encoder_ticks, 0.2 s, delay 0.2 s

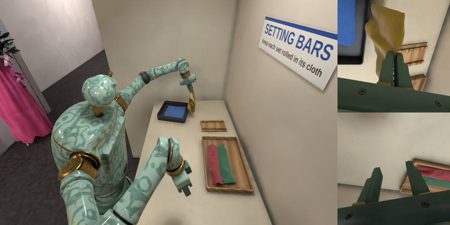R joints 121 57 -82 112 139 -121 73, 501 -262 213, 24 5 -97, -40 91 -6, 41. L joints 128 69 -96 79 -118 108 54, 571 486 207, 33 -8 -94, 92 -19 34, 4. Torso joints 226. Base. Camera 494 -607 786, -8 82 -57, 100 5 -5
3429,2699,1118,3318,3634,674,2876,41,3502,2832,957,2943,711,3271,2664,4,226,0,0,2048

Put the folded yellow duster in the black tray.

3429,2698,1118,3318,3634,674,2877,41,3492,2656,873,2709,686,3397,2525,1,226,0,0,2048
